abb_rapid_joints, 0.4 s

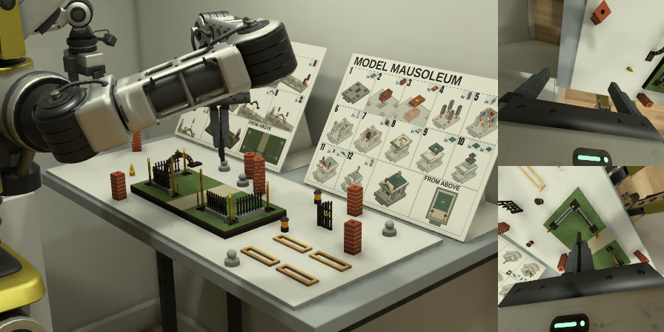R joints 112 36 -100 110 -72 87 9, 394 -116 167, 0 0 -100, -89 46 0, 3. L joints 115 78 -105 109 98 -97 31, 380 380 151, 0 0 -100, 0 -100 0, 110. Torso joints 399. Base. Camera -445 -1271 618, 58 74 -33, 78 -63 -3
T_ROB_R: MoveAbsJ [112.5,36.3,-100.5,109.9,-72.2,86.9,8.6], vmax, fine, tool0;
T_ROB_R: g_MoveTo 3.0;
T_ROB_L: MoveAbsJ [114.6,78.3,-104.8,109.4,97.7,-97.1,31.1], vmax, fine, tool0;
T_ROB_L: g_MoveTo 110.0;
Set_torso [398.6];
Set_base [0.0,0.0,0.0];

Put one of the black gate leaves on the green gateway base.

T_ROB_R: MoveAbsJ [110.7,27.8,-98.7,110.7,-72.6,84.6,-6.6], vmax, fine, tool0;
T_ROB_R: g_MoveTo 0.0;
T_ROB_L: MoveAbsJ [114.7,78.3,-104.8,109.4,97.7,-97.1,31.1], vmax, fine, tool0;
Set_base [-0.1,0.0,0.0];
